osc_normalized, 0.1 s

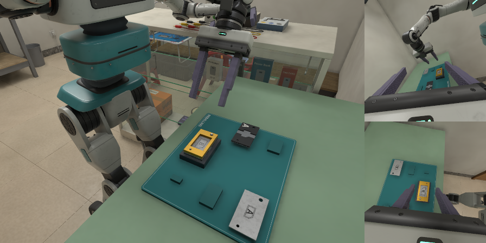R 468 -42 172, 6 -54 -84, -99 -11 0, 69. L 373 243 269, 39 -92 -7, -87 -35 -34, 128. Base. Camera 714 -469 457, -49 64 -59, 80 60 -1

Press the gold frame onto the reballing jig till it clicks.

done
